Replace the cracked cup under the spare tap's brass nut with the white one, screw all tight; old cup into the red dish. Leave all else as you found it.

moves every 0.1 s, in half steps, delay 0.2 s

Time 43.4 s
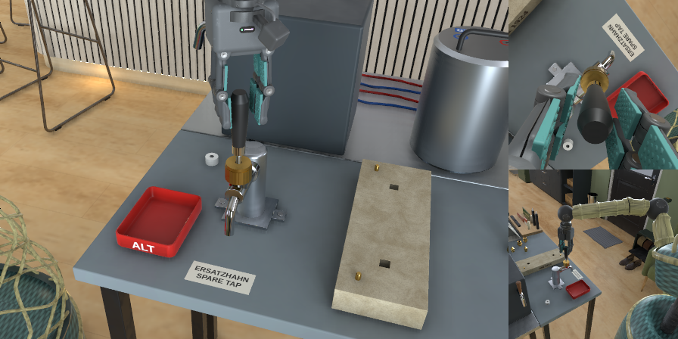C536 R498587408500600500400500494035e405513332

R500498500500610500500e482454538
R499498502501612498500
R500500500501612498500e480454544
R499498502500610500500
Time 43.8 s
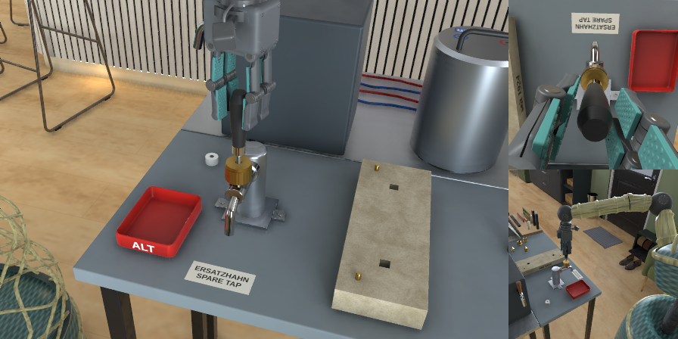C536 R498587408500600500421500562035e402506339

R499498502500610500500
R500500500500610500500e481454559
R498500499500610500500
R500500500500610500500e481458567
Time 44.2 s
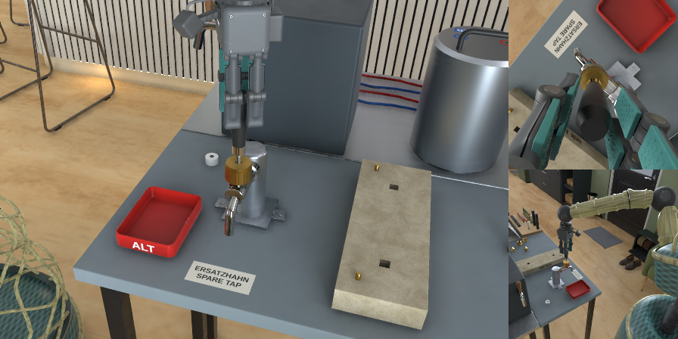C536 R498587408500600500493500600035e397495350

R499498502501610498500
R499498502501610498500
R498498499500610500500e485466586
R500500500500610500500
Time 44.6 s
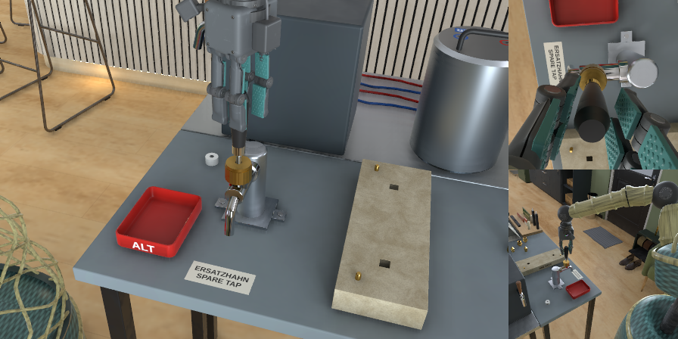C536 R498587408500600500569500573035e393486365

R500500500500610500500e488476591
R497500501500610500500
R500498500500610500500e493484596
R500500500500610500500
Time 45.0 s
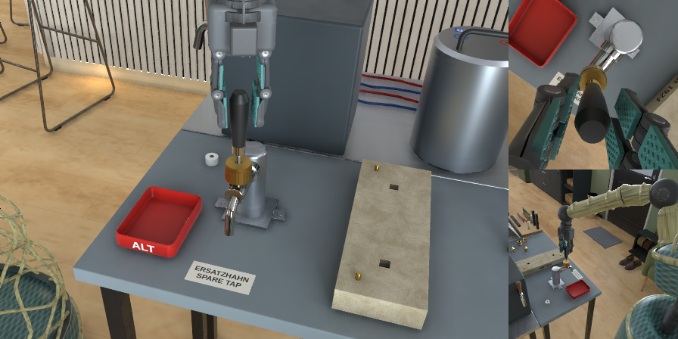C536 R498587408500600501600500499035e390480384

R500500500498610499500e496496599
R498500499498610499500
R500498500500610500500
R500498500500600500500e503512591
